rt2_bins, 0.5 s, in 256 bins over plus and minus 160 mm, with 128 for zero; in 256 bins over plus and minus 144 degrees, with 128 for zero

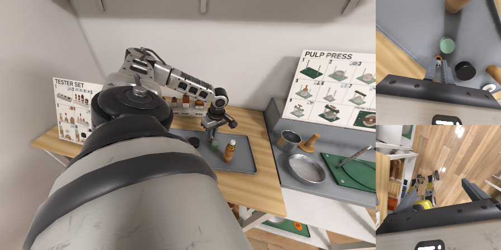R 293 -278 362, 0 0 -100, 0 -100 0, 110. L 337 426 46, 0 1 -100, -99 -11 0, 14. Base. Head 68 43. Camera 71 77 514, 27 67 -69, 93 -38 0

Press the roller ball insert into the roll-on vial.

0 128 128 128 128 128 128 0 94 207 160 128 128 148 254 128 128 128 128 128
